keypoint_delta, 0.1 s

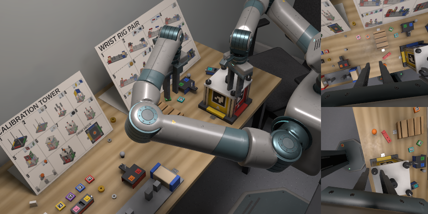R 278 1103 1167, 1 100 1, -53 0 85, 40. L 15 1017 1072, 0 100 0, 71 0 71, 34. Base. Camera 1275, -2 71 70, 100 3 0

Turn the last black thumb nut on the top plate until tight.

R503511501496500499493500497 L500500500 B500500500
